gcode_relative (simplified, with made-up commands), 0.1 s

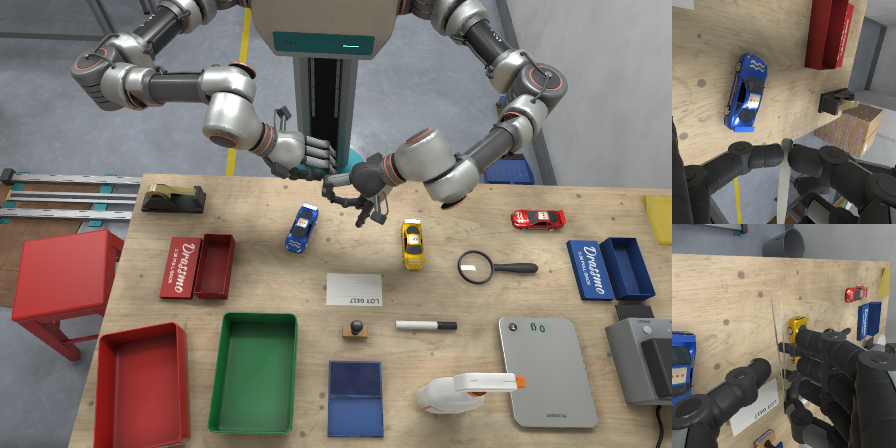R 550 16 191, -8 70 -71, 0 71 71, 19, tips 0 -19 145, 23 18 146, 0 18 146, -23 18 146. L 601 37 166, 1 -71 -71, 1 -71 71, 2, tips 0 12 129, 23 -89 140, 0 -8 131, -23 -89 140. Base. Camera 1058 33 921, -47 2 -88, -3 100 3

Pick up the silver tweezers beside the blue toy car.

T1 G91 G1 X-0.3 Y3.9 Z-4.5
T2 G91 G1 X0.0 Y0.0 Z0.0 A0.0 B0.0 C0.0 S0.0
